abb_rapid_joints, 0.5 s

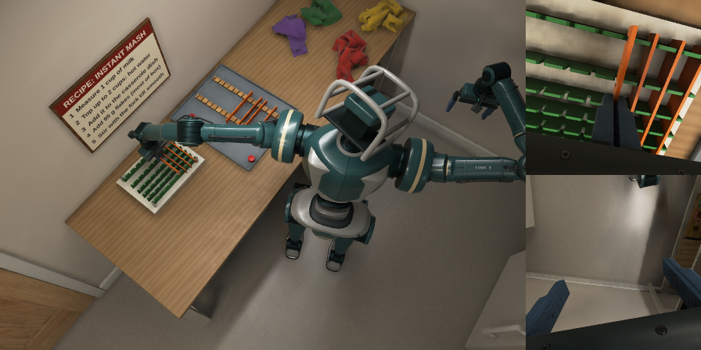R joints 6 115 17 117 124 -98 32, 313 -364 1161, 0 0 -100, 0 100 0, 110. L joints 48 122 -112 71 -38 51 -9, -23 737 883, 0 0 -100, 92 -38 0, 3. Torso joints 400. Base. Camera -610 72 2379, 38 14 -91, 27 -96 -3
T_ROB_R: MoveAbsJ [6.5,115.5,17.3,116.9,123.8,-98.1,31.8], vmax, fine, tool0;
T_ROB_R: g_MoveTo 110.0;
T_ROB_L: MoveAbsJ [48.0,122.4,-112.2,70.5,-38.1,50.6,-9.0], vmax, fine, tool0;
T_ROB_L: g_MoveTo 2.7;
Set_torso [400.4];
Set_base [0.0,0.0,0.0];

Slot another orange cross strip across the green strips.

T_ROB_R: MoveAbsJ [6.5,115.3,17.1,117.0,123.6,-98.0,31.9], vmax, fine, tool0;
T_ROB_L: MoveAbsJ [52.1,120.3,-116.1,69.1,-39.1,49.0,-8.8], vmax, fine, tool0;
T_ROB_L: g_MoveTo 0.0;
Set_torso [401.6];
Set_base [-0.1,0.0,0.0];
